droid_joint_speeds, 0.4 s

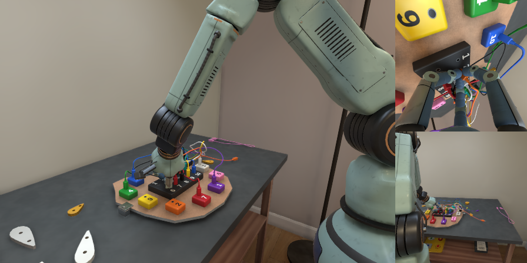R joints -26 27 118 -78 39 136, 463 87 815, 44 -41 -80, 61 -52 60, 5, tips 0 -7 143, 11 4 145, -12 4 145. Torso joints 188. Base. Camera 34 569 1143, 53 -80 -27, -83 -56 3

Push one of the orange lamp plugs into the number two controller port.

[-0.05, -0.10, 0.04, 0.11, 0.04, -0.09, 0.81, 0.000, -0.017, 0.005, 0.014, 0.008, 0.006, -0.020, 0.017, 0.005, 0.000, 0.000, 0.000, 0.000]
